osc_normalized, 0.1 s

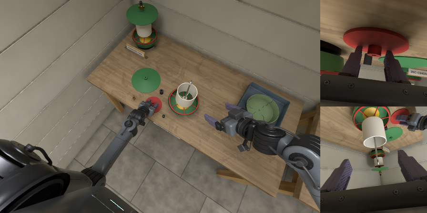R 497 -66 342, 36 61 -71, -87 50 0, 94. L 489 264 26, 74 5 -67, -7 100 0, 46. Base. Camera 207 30 904, 31 20 -93, 54 -84 0

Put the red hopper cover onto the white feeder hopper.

[0.000, 0.000, 0.000, 0.000, 0.000, 0.000, -1.00, 0.000, 0.000, 0.000, 0.000, 0.000, 0.000, 0.88, 0.000, 0.000, 0.000]
